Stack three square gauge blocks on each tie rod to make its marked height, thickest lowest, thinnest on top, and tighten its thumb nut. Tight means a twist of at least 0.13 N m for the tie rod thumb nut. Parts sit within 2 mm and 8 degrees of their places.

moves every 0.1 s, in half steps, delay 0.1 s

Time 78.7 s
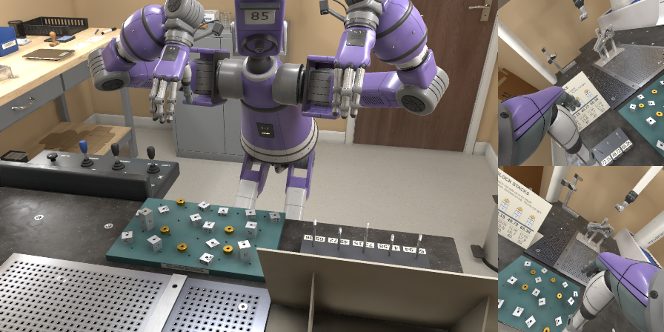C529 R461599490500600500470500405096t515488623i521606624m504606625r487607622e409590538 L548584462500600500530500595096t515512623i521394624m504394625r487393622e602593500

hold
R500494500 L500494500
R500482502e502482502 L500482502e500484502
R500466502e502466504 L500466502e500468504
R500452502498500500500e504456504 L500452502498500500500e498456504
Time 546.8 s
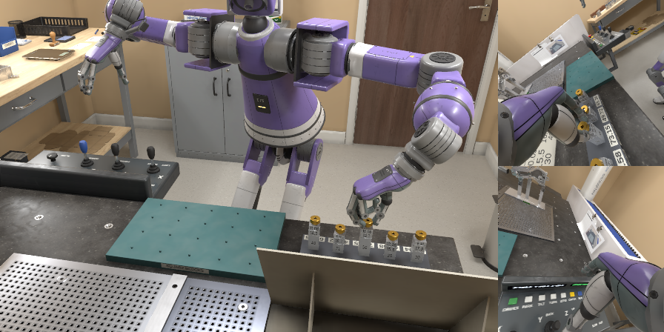C529 R400607556500600500427500432096t515488623i521606624m504606625r487607622e399584643 L564646446500600500597500476013t515468625i525441626m506440625r490457556e609588502

L498500500500606498500
L500500500500606498500
L500502500500606498500
L500502500500604498500e442492457
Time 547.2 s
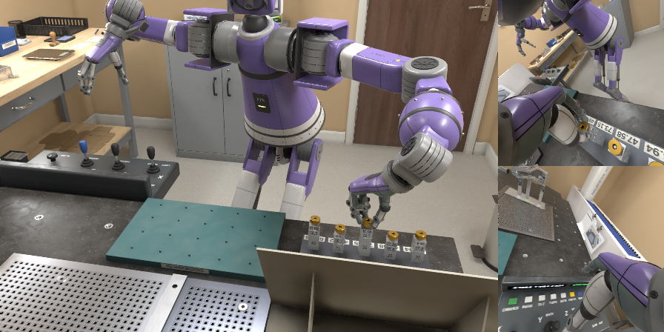C529 R400607556500600500427500432096t515488623i521606624m504606625r487607622e399584643 L564646446499600499551500414013t516468625i525441626m506440625r490457556e594586489

L500500500502582498500
L500500498501540496500
hold
L500500500
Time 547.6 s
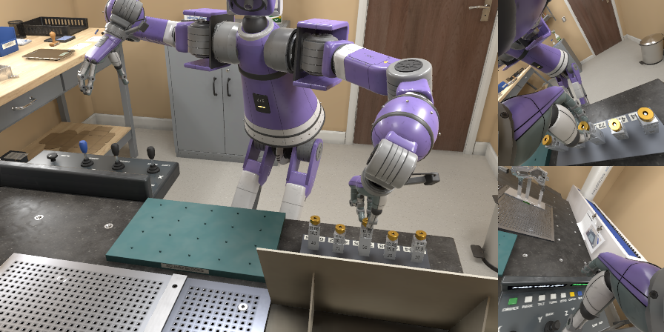C529 R400607556500600500427500432096t515488623i521606624m504606625r487607622e399584643 L564646446500600500506500400013t516468625i525440626m506440625r490457556e588585486

hold
Lt500492498i499505498m500503499
L500500500500498500500t499500500i500501500m500501500
L500500500500496500500t500501500i500499500m500499500
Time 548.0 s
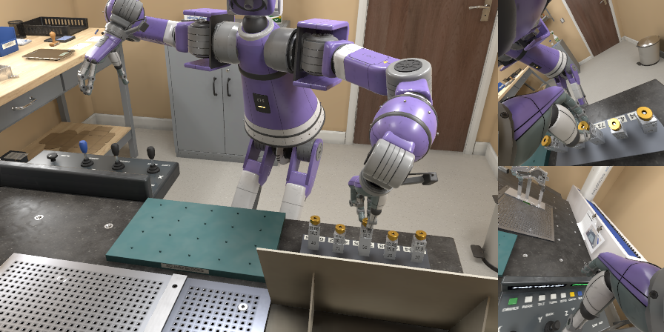C529 R400607556500600500427500432096t515488623i521606624m504606625r487607622e399584643 L564646446501600500506500400014t516469625i525440626m506440625r490457556e589585486

L500500500500494500500t500502500i500498500m500498500
L500500500498470500500t500502500i500498500m500497500
L500500500498430500500t500502500i500497500m500497500
L500500500500404500500t500505500i500492499m500494500r500501504
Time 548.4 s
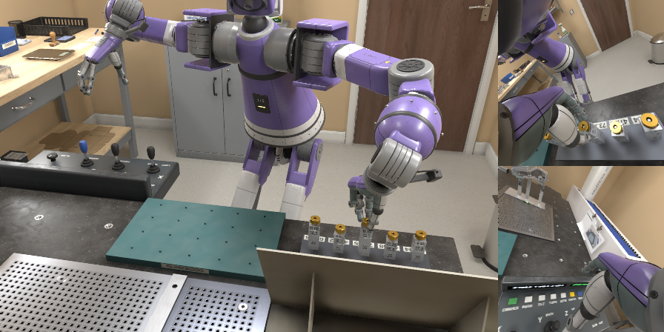C529 R400607556500600500427500432096t515488623i521606624m504606625r487607622e399584643 L564646446501600499533499406020t516471625i525437627m506437626r490457556e592586488

L502502502500398500500i499494499m500496500r500503506
L502500502500394502500t499502499i499496499r500502508
L500498500500392502500i499500500m500499500
L500500500500392502500r500500504
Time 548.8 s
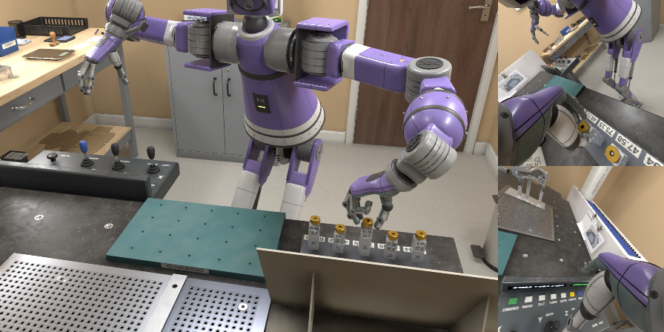C529 R400607556500600500427500432096t515488623i521606624m504606625r487607622e399584643 L564647446501600500591499458028t515474624i524431625m506433626r490460564e607587500

L500500502498396500500
L502500502498394500500
Re498500500 L500500502498398502500r500500501e545512576
L500498500498404502500
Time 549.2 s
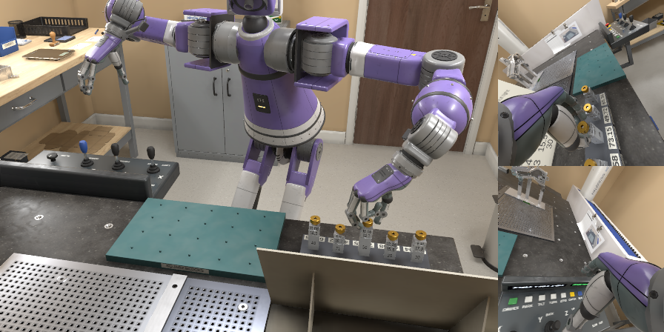C529 R400607556500600500427500432096t515488623i521606624m504606625r487607622e399584643 L564647446502600501594498534027t515474624i524432626m506432625r490460566e619588517

L498498500498410502500
L498500502498418500500
L498500500498420500500e509500521
L500500500500418500500
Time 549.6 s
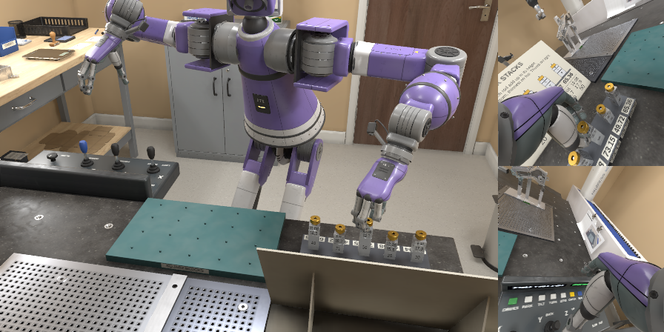C529 R400607556500600500427500432096t515488623i521606624m504606625r487607622e399584642 L564647446501600501554499584027t515474624i524432626m506432626r490460566e622589525

L500500500500416500500
L500498498498408500500
L498500498498400500500
L500500498500396500500
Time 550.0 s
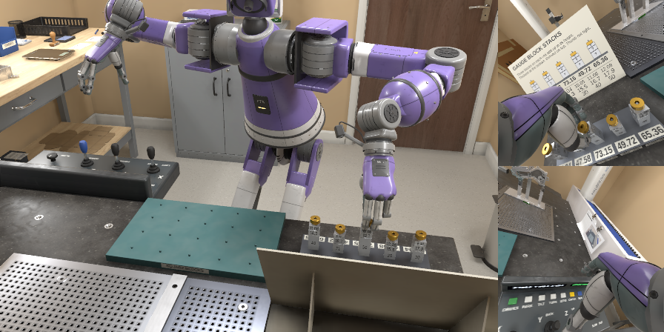C529 R400607556500600500427500432096t515488623i521606624m504606625r487607622e399585642 L564646446499600501488499599027t515474624i524432626m506432626r490460566e620588519

L500500498500396498500
L500500500502394498500e442494412
L500502502502392498500
L500500500502392498500e430488421
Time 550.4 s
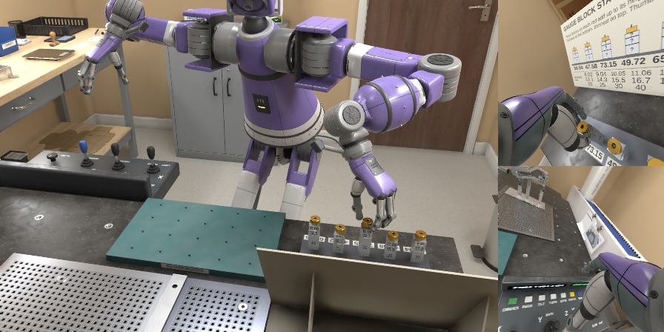C529 R400607556500600500427500432096t515488623i521606624m504606625r487607622e400583643 L564646446498600499421499562027t515474624i524432626m506432626r490460566e609588502

L500504502503392497500
L500498500502394498500
L498500502502402500500e446496456
L498500500502444500500
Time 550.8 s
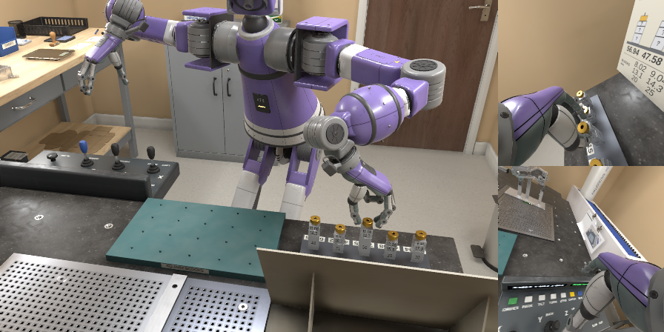C529 R400607556500600500427500432096t515488623i521606624m504606625r487607622e400584643 L564647446499600499401499488027t515474624i524432626m506432626r490460566e596587490

L500498500502482500500
hold
hold
Lt500498501i500504500m500504500
L498502500500502500500t500496501i500506500m500505500
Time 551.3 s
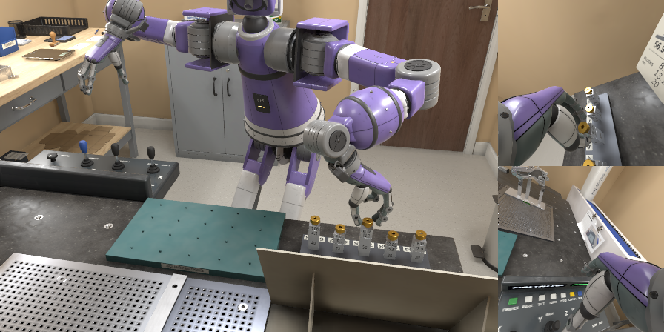C529 R400607556500600500427500432096t515488623i521606624m504606625r487607622e399584643 L564646446500600499402499480027t515474624i524432626m506432626r490460566e594586489

L500502500500504500500t500496500i500506500m500505500
L500500502500506500500t500494500i500506500m500506500
L500500502500508500500t500494500i500506500m500506500
L500500500500514500500t500500499i500502500m500506500
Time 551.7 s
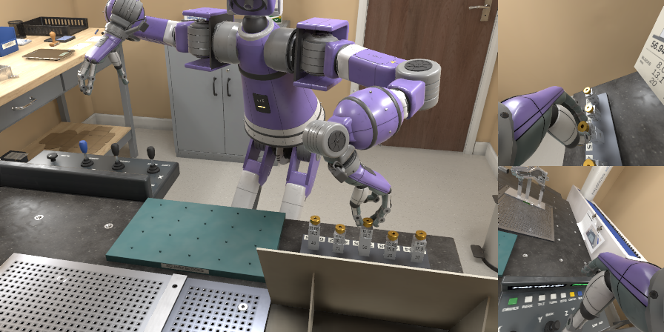C529 R400607556500600500427500432096t515488623i521606624m504606625r487607622e399584643 L564647447500600499401499483017t515470625i524438626m506439626r490460566e595586490

L500500500500548500500t500496499i499504499m500502499
L500500500500586500500t501490497i499506498m500503498r500500498
L500500498500602500500t501484495i498508497m500505496r500500497
L500500500500604500500t501484495i498508497m500507497
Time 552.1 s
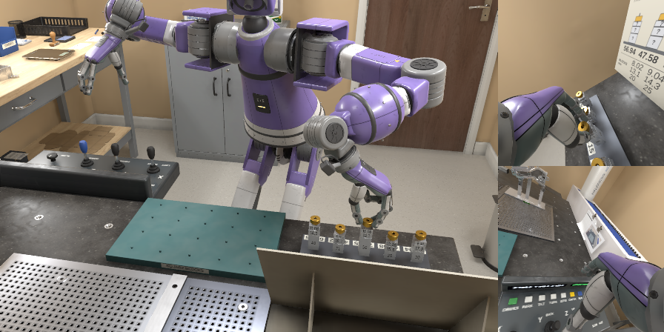C529 R400607556500600500427500432096t515488623i521606624m504606625r487607622e400584643 L564647446500600500404500529015t515469625i524440626m506440626r490460565e603587497

L500500500500602500500t501484495i498509497r500500497
L500500500500604502500r500500497
L500500500500604502500m499508497
L498500500500604500500r500500497e548508582
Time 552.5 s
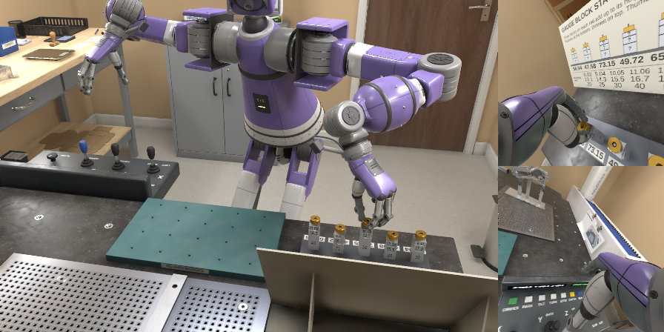C529 R400607556500600500427500432096t515488623i521606624m504606625r487607622e400584643 L564647446500600501453499588014t515468624i524440626m507440626r490460561e616588513

L498500500500600500500
L498500500500594502500
L500502500501588504500r500499497
L500500502500582502500e507500515
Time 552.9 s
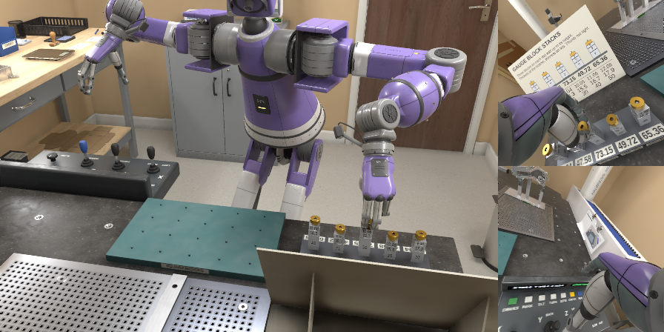C529 R400607556500600500427499432096t515488623i521606624m504606625r487607622e399584642 L564647446501600501525499597013t514468624i524440626m506440626r490460559e622588524

L500500500500580500500
L500502500500582502500r500499499
L500500500500582502500
L500500500500586500500
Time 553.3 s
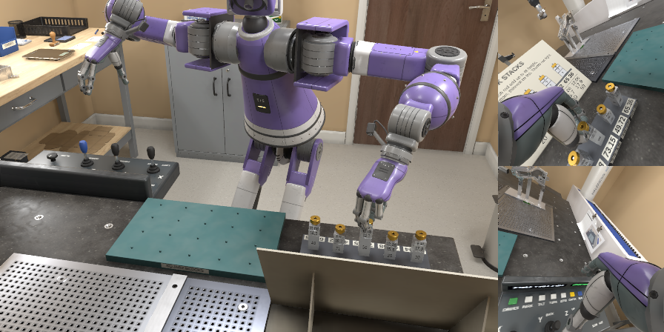C529 R400607556500600500427500432096t515488623i521606624m504606625r487607622e399584643 L564647446500600501577499564013t515468624i524440626m506440626r490458556e621588522

L498500500500596500500
L498500500500604500500
L498500500500606500500
L498500500500606500500
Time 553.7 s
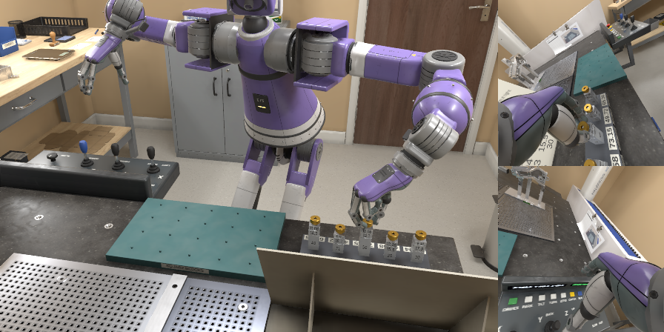C529 R400607556500600500427500432096t515488623i521606624m504606625r487607622e399584643 L564647446500600500600500497013t515468624i524440626m506441626r490458556e612588507

L500500500500606500500e432490423
L500500500500604498500
L498500500499606496500
L498502500500604498500
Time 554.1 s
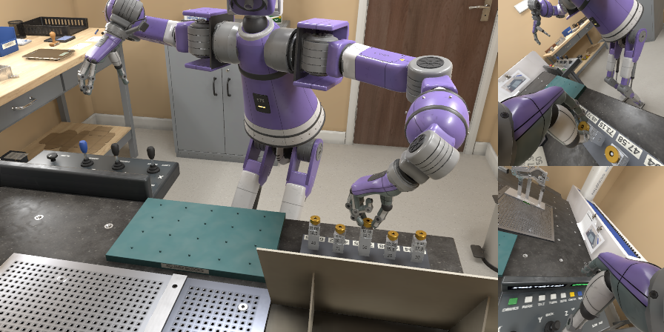C529 R400607556500600500427500432096t515488623i521606624m504606625r487607622e399584643 L564647446499600499567500426013t515469624i524440626m506441626r490458556e598587492

L500500500500606498500e442492459
L500500500501584496500
L500500500501540496500
hold
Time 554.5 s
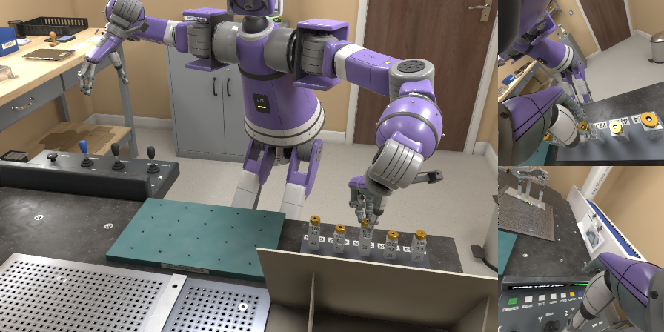C529 R400607556500600500427500432096t515488623i521606624m504606625r487607622e399584643 L564647446500600500508500400013t516469624i524440626m506441625r490458556e589586486

L500500500
hold
Lt500492498i499504498m500503498
L500500500498498500500t500501500i500501500m500501500
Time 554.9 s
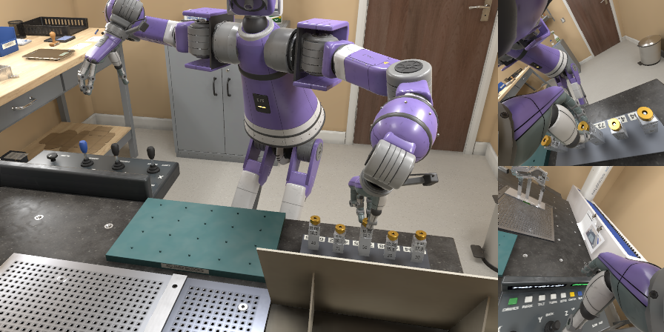C529 R400607556500600500427500432096t515488623i521606624m504606625r487607622e399584643 L564647446500600500506500400013t516469624i524440626m506441625r490458556e589586486

L500500500498496500500i500499500m500499500
L500500500500494500500t500502500i500499500m500498500
L500500498500470500500t500502500i500498500m500498500
L500500498500430500500t500502500i500497500m500497500
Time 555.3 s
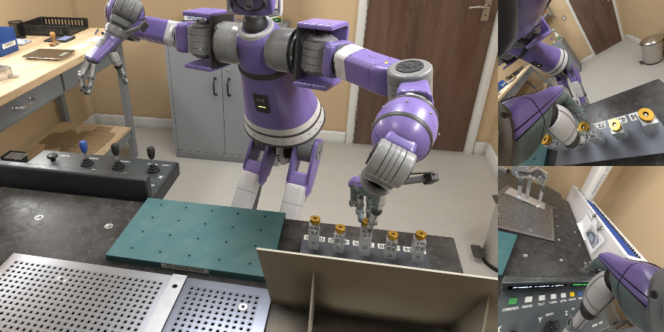C529 R400607556500600500427500432096t515488623i521606624m504606625r487607622e399584643 L564647446500600500512500401018t516471625i524438626m506439626r490458556e590586487

L502500500500404500500t500505500i499492500m500493500r500501504
L502500502500396500500t500502500i499493499r500502506e563498548
L500500502500394500500i500496500r500502506
L500498500500396502500i500500499r500501506
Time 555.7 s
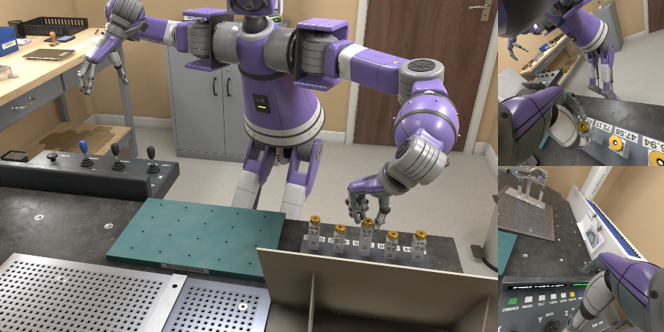C529 R400607556500600500427500432096t515488623i521606624m504606625r487607622e399584643 L564647446501600500574499433028t515475625i523431626m506433626r490459560e603587496

L500498500498394502500i500502500m501500500
L500500502498394500500r500500503
L502500502498396500500
L500498500498400502500
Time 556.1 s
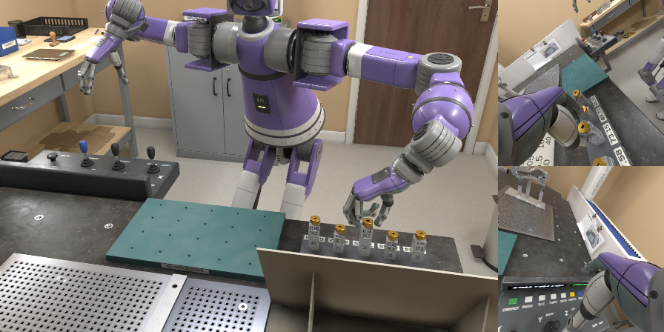C529 R400607556500600500427500432096t515488623i521606624m504606625r487607622e399584643 L564647446502600501600498506027t515474625i523432625m507432626r490460565e616588513

L500500500498402502500e537506566
L498500502498412500500
L498498502498418500500
L498498500498418500500e510500520
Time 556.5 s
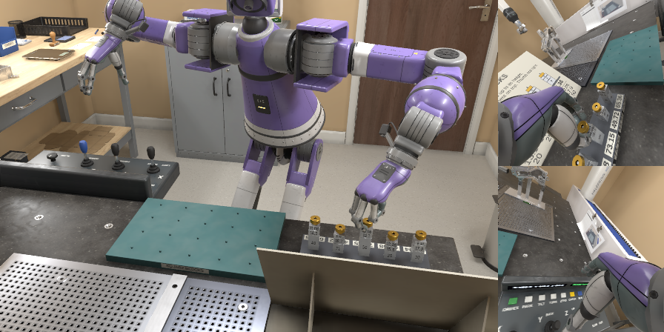C529 R400607556500600500427500432096t515488623i521606624m504606625r487607622e399584642 L564647446501600501571499570027t515474625i523432625m507432626r490460566e622588524

L498500500500420500500
L500500498500416500500
L500500498498408500500
L500500498498400500500
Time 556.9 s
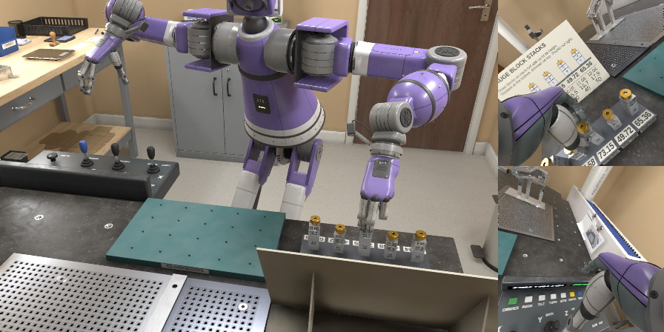C529 R400607556500600500427500432096t515488623i521606624m504606625r487607622e399584643 L564647446500600501517499599027t515474625i523432625m507432626r490460566e621588522

L500500498500396500500
L500500498500394498500
L500500500502392498500e442496412
L500500500502394498500
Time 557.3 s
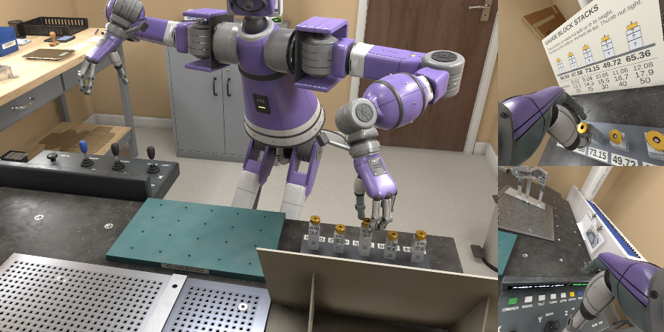C529 R400607556500600500427500432096t515488623i521606624m504606625r487607622e399584643 L564647446499600500443499582027t515474625i523432625m507432626r490460566e612588506

L500500500502392498500e430490421
L498502502503394497500
L500498502502396498500
L498500502502406500500e451498461
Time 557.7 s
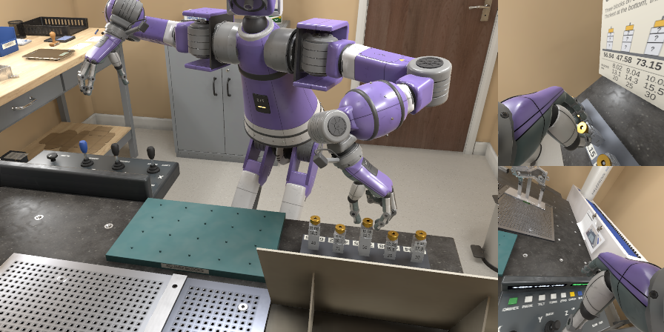C529 R400607556500600500427500432096t515488623i521606624m504606625r487607622e399584643 L564646446499600499401499515027t515474625i523432625m507432626r490460566e598587492

L498500500502442500500
hold
hold
hold
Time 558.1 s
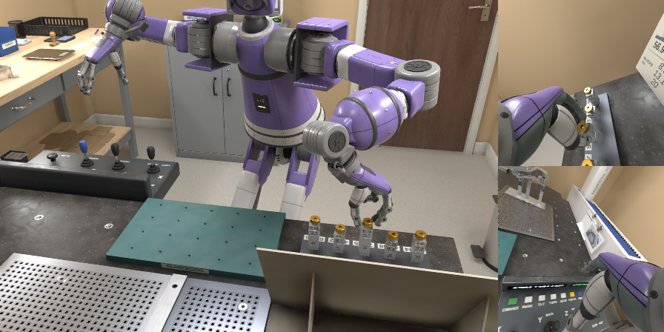C529 R400607556500600500427500432096t515488623i521606624m504606625r487607622e399584643 L564646446500600499402500479027t515474625i523432625m507432626r490460566e594587489

Lt500496500i500504500m500504500
L500502502500502500500t500495500i500505500m500506500
L500502502500504500500t499495500i500505500
L502500502500506500500t499495500i500506500m500506500
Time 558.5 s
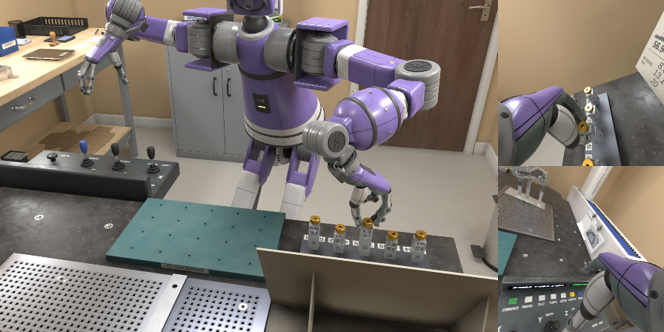C529 R400607556500600500427500432096t515488623i521606624m504606625r487607622e399584643 L564647446500600499402500481018t515470625i524437626m507437626r490460566e594587489

L502500502500506500500t499500500i500506500m500506500
L500500500500514500500i500501500m500503500
L500502500500548500500t500492498i500502499m499502499
L500502500500586500500t501486496i499504498m499503497r500500498
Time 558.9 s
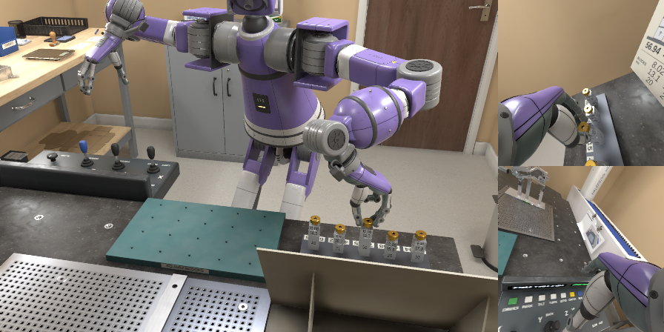C529 R400607556500600500427500432096t515488623i521606624m504606625r487607622e400584643 L564647446500600499400500499016t515471625i524439626m506440626r490460566e597587491

L500500500500602500500t502483495i499507497m499506497r500500497
L500500500500604500500
L502500500500604500500t501485496i499508498r500500497
L500498500500606502500t500486496r500500497
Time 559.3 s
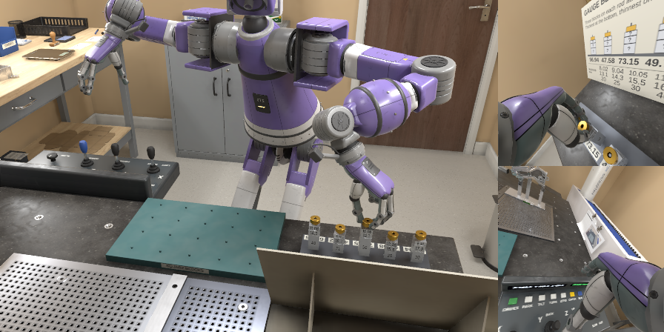C529 R400607556500600500427500432096t515488623i521606624m504606625r487607622e400584643 L564647446500600500429500571013t516468624i524439625m505441625r490460563e610588504

L500500498500604502500
Re498500500 L500500498500604502500i498508497r500500497e548510582
L500500500498598502500
L500500500498594502500r500499497
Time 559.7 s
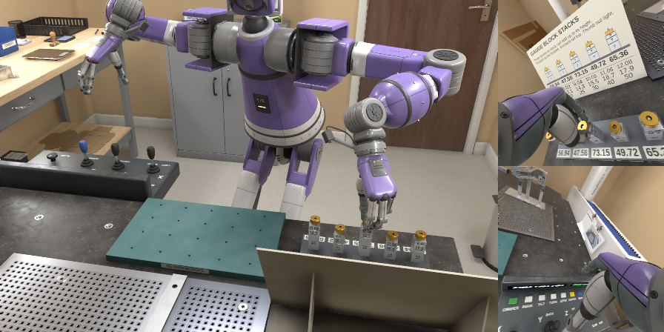C529 R400607556500600500427500432096t515488623i521606624m504606625r487607622e400584643 L564647446500600501500499600013t516468624i524439625m505440625r490460559e621589521

L500500500500588502500
L500500500500584502500
L500500500500580502500t500486496r500499499
L500500498500582502500
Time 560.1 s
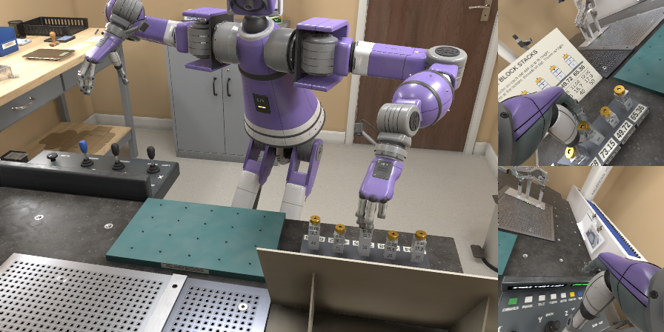C529 R400607556500600500427500432096t515488623i521606624m504606625r487607622e400584643 L564647446500600501559499580013t515468624i524439625m505440625r490459557e622588524

L500500498500582500500
L500498498500588500500m501506497r500499499
L498500500500596500500
L498500500500602502500
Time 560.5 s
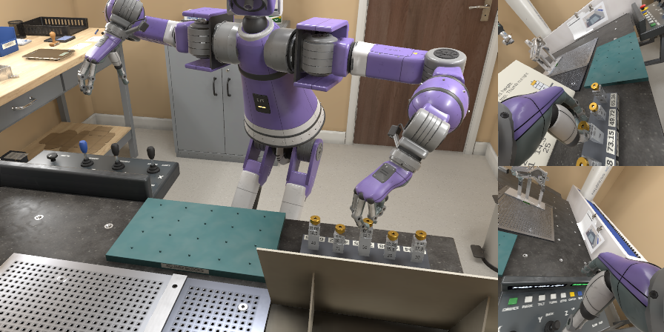C529 R400607556500600500427500432096t515488623i521606624m504606625r487607622e400584643 L564647446501600500596499527013t515468625i524439625m506440625r490457556e618588515

L498498500500606500500
L498498500500606500500e439492417
L500500500500608500500
L500498500500608498500
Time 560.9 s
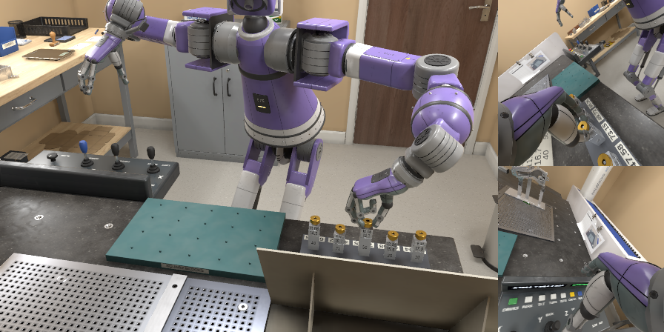C529 R400607556500600500427500432096t515488623i521606624m504606625r487607622e400583643 L564647446499600499586500449013t516468625i524439625m507440625r490457556e605587499

L498498500502606498500e425492434
L500498500501606496500
L500498500499604496500
L500498500502580498500
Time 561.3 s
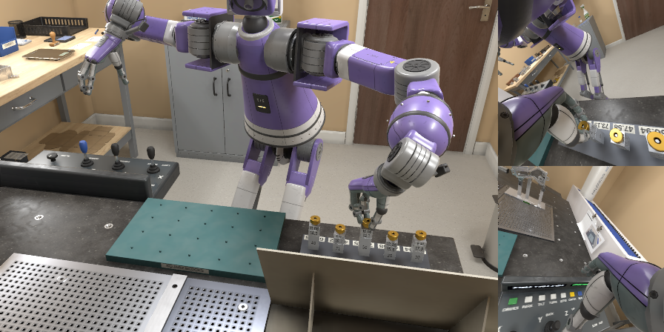C529 R400607556500600500427500432096t515488623i521606624m504606625r487607622e400584643 L564647446499600499524499403013t516468625i524439625m507440625r490457556e591586487

L500498500502540498500
hold
hold
hold
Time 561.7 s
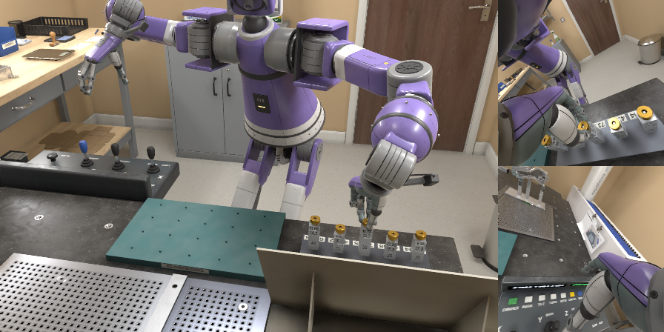C529 R400607556500600500427500432096t515488623i521606624m504606625r487607622e400584643 L564647446500600500506500400013t516468625i524439625m507440625r490457556e589586486

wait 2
L502496500
hold
Lt499486495
hold
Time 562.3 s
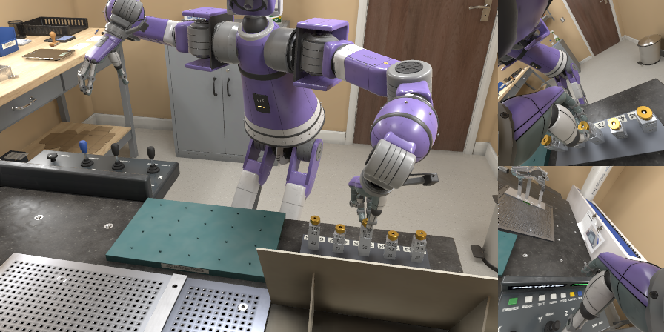C529 R400607556500600500427500432096t515488623i521606624m504606625r487607622e400584643 L564647446500600500506500400013t515468625i524439625m507439625r490457556e589586486

hold
L500498500500498500500t500493498i499504499m500504499
L500496500t501500500i500499500m500501500
L500496500500496500500t501501500m500499500
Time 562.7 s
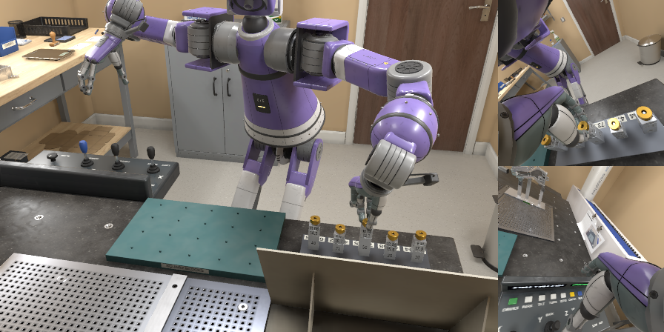C529 R400607556500600500427500432096t515488623i521606624m504606625r487607622e400584643 L564647446500600500507500400014t515468624i524438626m507439626r490457556e589586486

L500498500500486500500t500502500i500498500m500499499
L500498500500452500500t500502500i500498500m500498499e519498512
L500500500500418500500t500503500i500498500m500498500
L502500502500402500500t500505500i500495500m500495500r500501504
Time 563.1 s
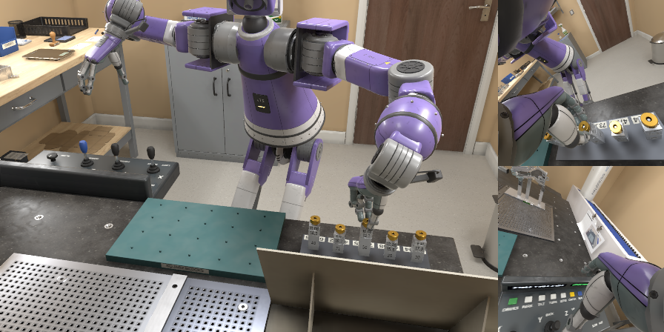C529 R400607556500600500427500432096t515488623i521606624m504606625r487607622e400584643 L564646446500600500532499405019t515470624i524436626m507437625r490457556e593586489

L502500502500398500500t500504500i500497500r500502506
L502500500500400500500r500502508
L500500502500400502500
L500500502498398502500r500500504
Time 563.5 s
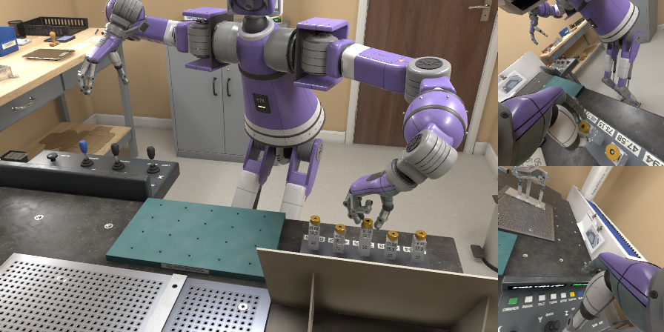C529 R400607556500600500427500432096t515488623i521606624m504606625r487607622e400584643 L564646446502600500589499454027t515474624i524432626m507432625r490460563e607587501

L500500502498396500500
L500500502500398500500r500500502e550506581
L500500502498398502500
Re498502498 L500498500498408502500e532508563
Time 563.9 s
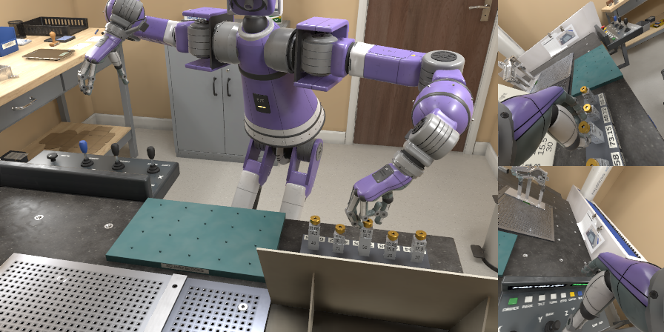C529 R400608556500600500427500432096t515488623i521606624m504606625r487607622e399584643 L564647446502600501595498530027t515475624i524432626m507432625r490460566e619588518

L500498500498416502500
L498500500498418500500
L498500502500420500500
L498500502500420500500e503502503
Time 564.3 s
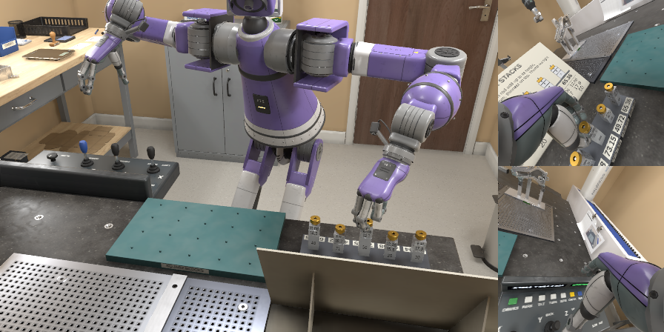C529 R400607556500600500427500432096t515488623i521606624m504606625r487607622e399584643 L564646446501600501558499582027t515475624i524432626m507432625r490460566e622588525

L498500500498414500500
L500498498498410500500
L500500498500404500500
L500500500500398498500
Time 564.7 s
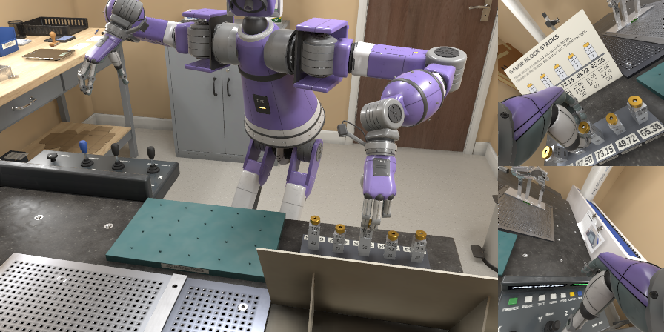C529 R400607556500600500427500432096t515488623i521606624m504606625r487607622e399584642 L564646446499600501496499600027t515475624i524432626m507432625r490460566e620588519

L500500500500398498500
L500500500502398498500e445494416
L500502500502396500500
L500500500502400498500e435492426
